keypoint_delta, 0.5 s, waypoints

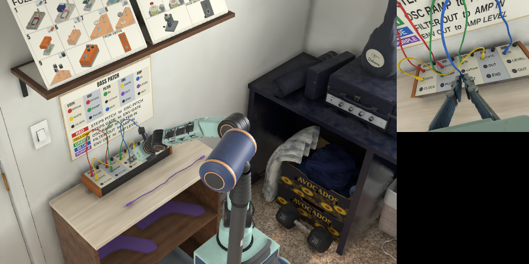R -272 1426 1603, -49 76 43, 67 1 75, 9. Base. Camera 1532, 1 62 78, 100 -1 0

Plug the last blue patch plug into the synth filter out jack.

R500509500507500507495500493 B500500500
